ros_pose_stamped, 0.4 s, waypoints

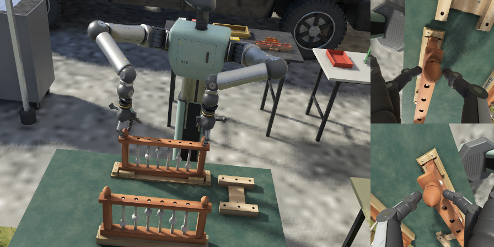R 514 -248 1046, 0 0 -100, -97 24 0, 37, tips 0 -28 145, 23 102 129, 0 26 147, -23 100 132. L 446 135 1048, 0 0 -100, 96 29 0, 36, tips 0 28 145, 23 -98 133, 0 -26 146, -23 -102 129. Base. Camera 1975 270 2199, -81 -13 -57, -22 97 9
right_pose: {position: {x: 0.5138, y: -0.2477, z: 1.0462}, orientation: {x: 0.617, y: -0.787, z: 0.000, w: 0.000}}
right_gripper: {position: 0.0367}
right_thumb: {thumb_x: 0.0000, thumb_y: -0.0280, thumb_z: 0.1449}
right_index: {index_x: 0.0230, index_y: 0.1025, index_z: 0.1294}
right_middle: {middle_x: 0.0000, middle_y: 0.0264, middle_z: 0.1468}
right_ring: {ring_x: -0.0230, ring_y: 0.0998, ring_z: 0.1317}
left_pose: {position: {x: 0.4462, y: 0.1353, z: 1.0477}, orientation: {x: 0.594, y: 0.804, z: 0.001, w: 0.001}}
left_gripper: {position: 0.0361}
left_thumb: {thumb_x: 0.0000, thumb_y: 0.0278, thumb_z: 0.1448}
left_index: {index_x: 0.0230, index_y: -0.0977, index_z: 0.1334}
left_middle: {middle_x: 0.0000, middle_y: -0.0260, middle_z: 0.1464}
left_ring: {ring_x: -0.0230, ring_y: -0.1023, ring_z: 0.1294}
base: {forward: 0.0000, left: 0.0000, turn_left: 0.000}

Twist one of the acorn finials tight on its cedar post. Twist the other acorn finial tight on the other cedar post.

right_pose: {position: {x: 0.5145, y: -0.2466, z: 1.0472}, orientation: {x: 0.913, y: -0.408, z: -0.001, w: 0.000}}
right_gripper: {position: 0.0365}
right_thumb: {thumb_x: 0.0000, thumb_y: -0.0286, thumb_z: 0.1448}
right_index: {index_x: 0.0230, index_y: 0.1027, index_z: 0.1294}
right_middle: {middle_x: 0.0000, middle_y: 0.0266, middle_z: 0.1468}
right_ring: {ring_x: -0.0230, ring_y: 0.1028, ring_z: 0.1296}
left_pose: {position: {x: 0.4465, y: 0.1351, z: 1.0477}, orientation: {x: 0.155, y: 0.988, z: -0.002, w: 0.003}}
left_gripper: {position: 0.0364}
left_thumb: {thumb_x: 0.0000, thumb_y: 0.0279, thumb_z: 0.1448}
left_index: {index_x: 0.0230, index_y: -0.1018, index_z: 0.1295}
left_middle: {middle_x: 0.0000, middle_y: -0.0266, middle_z: 0.1464}
left_ring: {ring_x: -0.0230, ring_y: -0.1026, ring_z: 0.1290}
